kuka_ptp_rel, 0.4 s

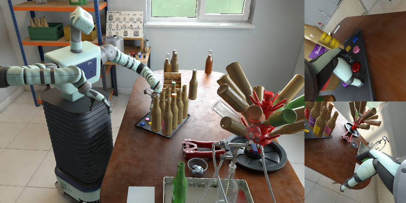R joints 113 97 -92 129 -113 63 -154, 469 -243 278, 0 0 -100, 94 34 1, 81, tips 13 -10 103, 18 89 104, 3 90 105. L joints 30 56 -31 106 93 -66 -12, 462 215 2, 0 0 -100, -45 89 0, 23, tips 13 -15 90, 14 -64 91, 6 -36 63. Torso joints 195. Base. Camera 1241 -951 899, -49 72 -49, 83 56 0

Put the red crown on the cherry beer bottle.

L: GRIP(16.6)
L: SET_thumb({thumb_x 0.1, thumb_y -4.2, thumb_z 0.0})
L: SET_index({index_x 0.0, index_y 5.2, index_z -0.2})
